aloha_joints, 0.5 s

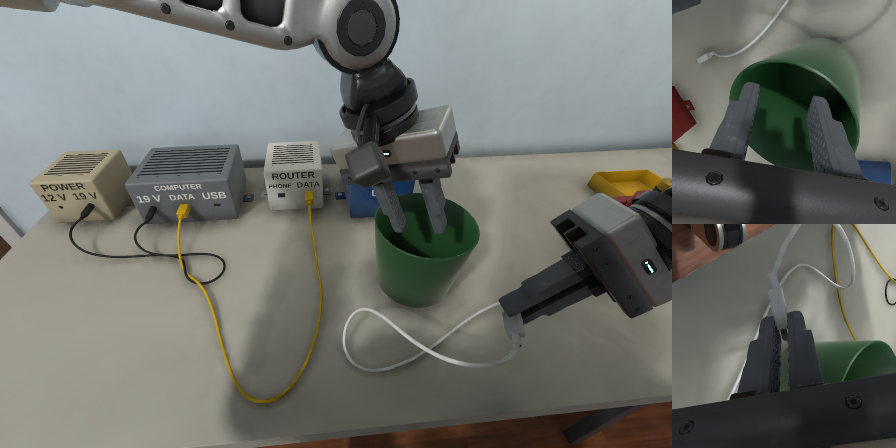R joints 95 63 -98 114 -46 66 -145, 346 -129 919, -25 68 -69, 2 72 70, 8. L joints 124 23 -114 103 126 -52 51, 412 -17 964, 5 -40 -92, 27 89 -37, 38. Torso joints 315. Base. Head 12 41. Camera 123 18 1197, 74 16 -65, 21 -98 0
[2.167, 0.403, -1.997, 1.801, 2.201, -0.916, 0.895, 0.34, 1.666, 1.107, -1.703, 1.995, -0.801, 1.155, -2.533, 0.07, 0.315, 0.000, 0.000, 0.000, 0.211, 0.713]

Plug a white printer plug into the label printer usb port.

[2.508, 0.252, -2.299, 2.256, 1.961, -0.041, 1.690, 0.34, 1.660, 1.111, -1.698, 2.000, -0.793, 1.154, -2.557, 0.00, 0.315, 0.000, 0.000, 0.000, 0.211, 0.713]
